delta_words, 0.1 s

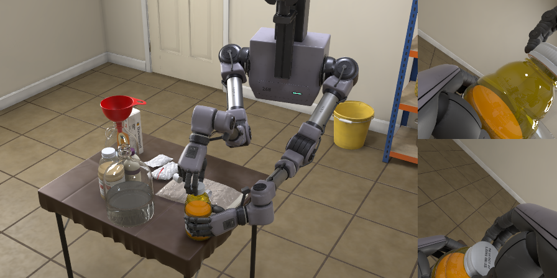R -46 952 1344, 0 100 0, -37 0 -93, 40, tips 15 20 124, 23 76 125, 5 74 125, -11 40 63, -27 37 57. L -54 1063 1348, -85 14 51, 52 0 86, 81, tips 16 8 124, 24 -89 126, 5 -86 128, -15 -89 122, -37 -91 108. Base. Camera 1146, 0 50 87, 100 1 0

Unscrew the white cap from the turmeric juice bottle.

R up 1 ccw 15 close 15t501518496i499489498m500491497r500500498l500500499 L right 1 down 1 near 1 tipaway 0 close 15t499464503i503512501m501525494r500503500l485504498 B500500500
